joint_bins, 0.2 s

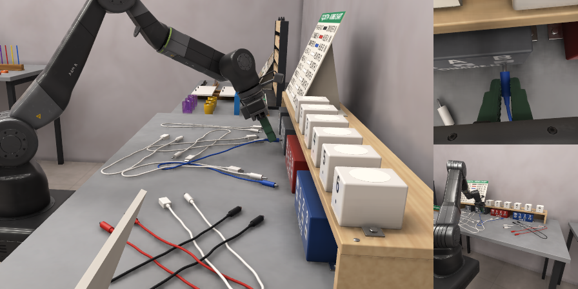R joints -29 44 71 -19 43 40, 698 223 47, 45 0 -89, 1 -100 0, 11. Torso joints 299. Base. Camera 642 -938 362, -8 96 -28, 100 9 1

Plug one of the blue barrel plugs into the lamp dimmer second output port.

129 130 123 129 130 126 18 128 128 128 128
